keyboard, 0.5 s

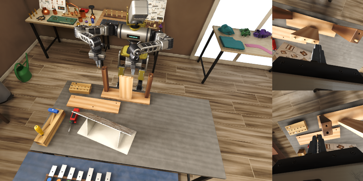R -229 826 901, 0 100 0, 99 0 -12, 6. L 39 811 818, 0 100 0, 99 0 -12, 0. Base. Camera 1921, 6 78 62, 100 -8 0

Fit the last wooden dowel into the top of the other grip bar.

R> d32 r1 s4 x6
